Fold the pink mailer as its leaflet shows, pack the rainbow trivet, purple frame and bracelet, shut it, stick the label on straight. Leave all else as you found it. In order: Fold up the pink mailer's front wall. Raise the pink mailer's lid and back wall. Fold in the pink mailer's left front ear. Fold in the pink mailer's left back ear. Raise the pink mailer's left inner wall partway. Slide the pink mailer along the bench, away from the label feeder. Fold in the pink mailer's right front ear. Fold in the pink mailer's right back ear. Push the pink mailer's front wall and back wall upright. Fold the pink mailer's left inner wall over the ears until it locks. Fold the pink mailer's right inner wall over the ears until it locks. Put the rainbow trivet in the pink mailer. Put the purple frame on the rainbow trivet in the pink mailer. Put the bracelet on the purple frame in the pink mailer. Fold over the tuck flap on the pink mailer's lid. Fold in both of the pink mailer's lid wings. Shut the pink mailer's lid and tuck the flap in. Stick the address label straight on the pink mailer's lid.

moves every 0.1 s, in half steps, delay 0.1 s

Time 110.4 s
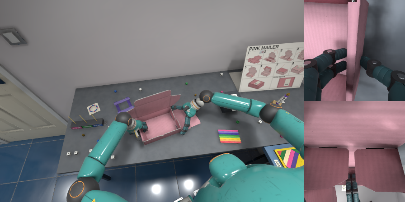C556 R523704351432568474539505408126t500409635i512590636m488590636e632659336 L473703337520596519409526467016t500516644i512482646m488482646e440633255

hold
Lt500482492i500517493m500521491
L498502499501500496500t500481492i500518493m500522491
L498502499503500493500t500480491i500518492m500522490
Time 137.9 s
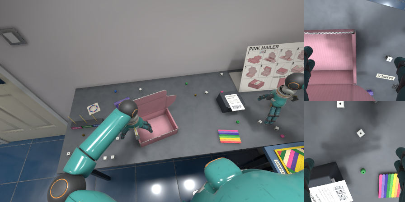C556 R642683353501600500494500400126t500425645i512573647m488574647e689596301 L471677322500600501404500472126t500575646i512426647m488427647e436617257

B490532499
B490534500
B489535500
B489536499
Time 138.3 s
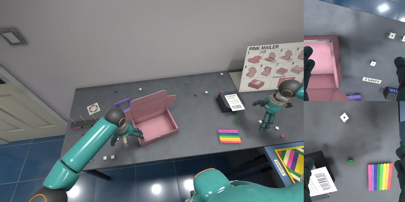C556 R629683342501600500493500400126t500425645i512573647m488574647e674596289 L458677312500600501404500472126t500575646i512426647m488427647e421617246

B489535499
B490534500
L500500500 B491531500
B492528499
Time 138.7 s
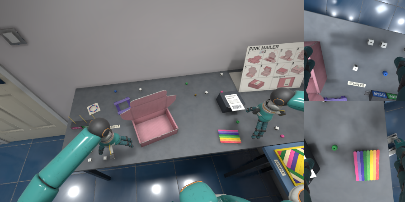C556 R618683334501600500493500400126t500425645i512573647m488574647e665596282 L447677304500600501404500472126t500575646i512426647m488427647e412617239

B493524499
B494520500
B495515500
B497509500
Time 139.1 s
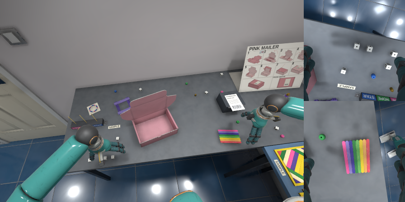C556 R609682327501600500493500400126t500425645i512573647m488574647e655596274 L438677297500600501404501472126t500575646i512426647m488427647e402617231

hold
hold
hold
hold
